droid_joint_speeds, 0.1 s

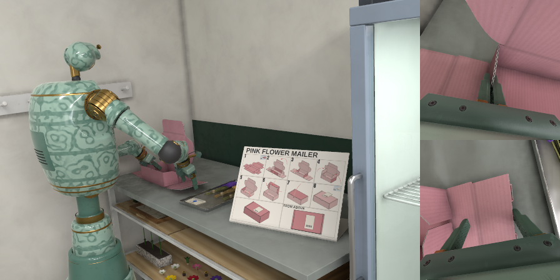R joints 38 41 -65 101 59 -72 79, 451 -166 36, 34 21 -91, 1 -97 -23, 87. L joints 6 8 -10 97 22 -63 26, 513 211 40, 70 -8 -71, -7 -100 4, 3. Torso joints 459. Base. Camera -662 -1779 635, 60 77 -20, 77 -63 -9

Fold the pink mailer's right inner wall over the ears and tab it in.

[-0.09, 0.12, 0.10, 0.05, 0.13, 0.53, -0.43, 0.35, 0.00, -0.03, -0.05, 0.01, -0.13, -0.03, 0.00, 1.00, 0.000, 0.000, 0.000, 0.00]
